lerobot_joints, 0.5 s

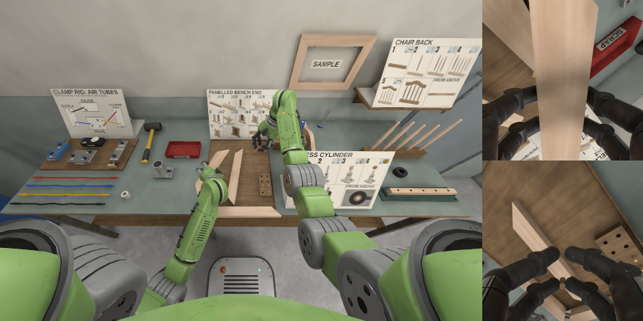R joints -4 31 37 40 142 141 -97, 627 -92 182, -5 28 -96, -63 -75 -19, 4, tips 19 -10 146, 18 10 146, -18 10 147, -18 -11 147. L joints -24 -28 34 105 123 84 57, 517 149 136, 74 24 -63, 25 77 59, 37, tips 19 25 146, 18 -27 146, -18 -27 146, -18 26 146. Torso joints 765. Base. Head 0 54. Camera 107 0 783, 59 0 -81, 0 -100 0
{"right_j1.pos": -3.6, "right_j2.pos": 31.5, "right_j3.pos": 37.0, "right_j4.pos": 40.2, "right_j5.pos": 142.4, "right_j6.pos": 141.5, "right_j7.pos": -97.0, "right_grip.pos": 3, "right_thumb_x.pos": 18.5, "right_thumb_y.pos": -9.9, "right_thumb_z.pos": 146.3, "right_index_x.pos": 18.4, "right_index_y.pos": 10.1, "right_index_z.pos": 146.3, "right_middle_x.pos": -18.4, "right_middle_y.pos": 9.7, "right_middle_z.pos": 146.9, "right_ring_x.pos": -18.4, "right_ring_y.pos": -10.8, "right_ring_z.pos": 146.8, "left_j1.pos": -23.6, "left_j2.pos": -28.2, "left_j3.pos": 33.9, "left_j4.pos": 105.2, "left_j5.pos": 122.6, "left_j6.pos": 84.2, "left_j7.pos": 57.1, "left_grip.pos": 29, "left_thumb_x.pos": 18.8, "left_thumb_y.pos": 25.4, "left_thumb_z.pos": 145.9, "left_index_x.pos": 18.4, "left_index_y.pos": -27.4, "left_index_z.pos": 145.9, "left_middle_x.pos": -18.4, "left_middle_y.pos": -27.2, "left_middle_z.pos": 146.2, "left_ring_x.pos": -18.4, "left_ring_y.pos": 25.6, "left_ring_z.pos": 145.6, "t1.pos": 765.5, "forward.pos": 0.0, "left.pos": 0.0, "turn_left.pos": 0.0, "pan.pos": 0.1, "tilt.pos": 54.1}

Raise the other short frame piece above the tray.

{"right_j1.pos": -3.6, "right_j2.pos": 31.5, "right_j3.pos": 37.0, "right_j4.pos": 40.3, "right_j5.pos": 142.4, "right_j6.pos": 141.4, "right_j7.pos": -97.0, "right_grip.pos": 3, "right_thumb_x.pos": 18.5, "right_thumb_y.pos": -10.0, "right_thumb_z.pos": 146.0, "right_index_x.pos": 18.4, "right_index_y.pos": 10.4, "right_index_z.pos": 146.4, "right_middle_x.pos": -18.4, "right_middle_y.pos": 5.7, "right_middle_z.pos": 144.7, "right_ring_x.pos": -18.4, "right_ring_y.pos": -6.9, "right_ring_z.pos": 144.5, "left_j1.pos": -41.6, "left_j2.pos": -21.1, "left_j3.pos": 22.2, "left_j4.pos": 92.3, "left_j5.pos": 88.9, "left_j6.pos": 72.7, "left_j7.pos": 75.3, "left_grip.pos": 17, "left_thumb_x.pos": 18.5, "left_thumb_y.pos": -10.9, "left_thumb_z.pos": 127.7, "left_index_x.pos": 18.4, "left_index_y.pos": 22.1, "left_index_z.pos": 117.5, "left_middle_x.pos": -18.4, "left_middle_y.pos": 23.2, "left_middle_z.pos": 116.6, "left_ring_x.pos": -18.4, "left_ring_y.pos": -21.8, "left_ring_z.pos": 117.9, "t1.pos": 765.5, "forward.pos": 0.0, "left.pos": 0.0, "turn_left.pos": 0.0, "pan.pos": 0.1, "tilt.pos": 54.1}
